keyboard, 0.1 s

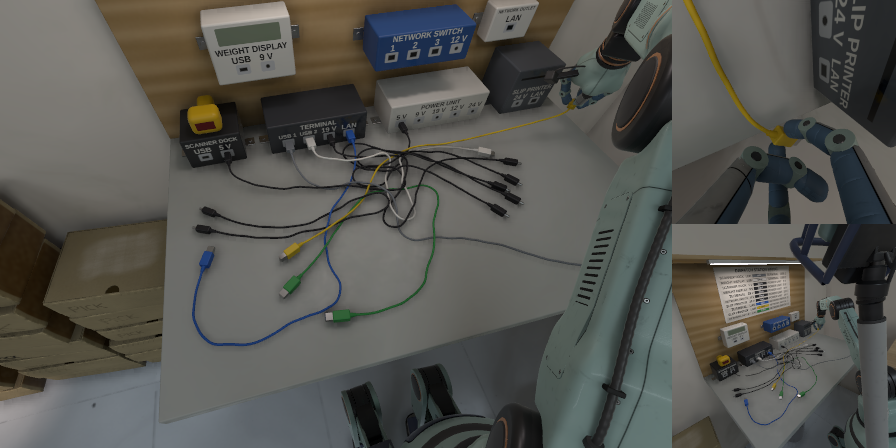R 542 455 642, 23 90 37, 45 -43 78, 21, tips 0 29 102, 14 0 145, -12 -1 144. Base. Head -15 56. Camera 1371, 0 83 56, 100 0 0

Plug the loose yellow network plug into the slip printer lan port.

> a2 w2 q6 x15
